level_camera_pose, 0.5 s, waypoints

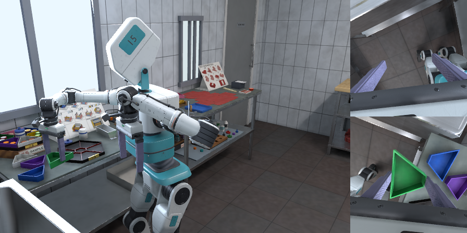R -581 631 1267, 0 100 0, -87 0 49, 90. L -170 521 996, 0 100 0, -58 0 82, 128. Base. Camera 1626, 0 32 95, 100 0 0
R355658567500600500413500549090 L458630499500600500442500582128 B500500500

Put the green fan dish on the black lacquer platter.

R355658567500600500490500599087
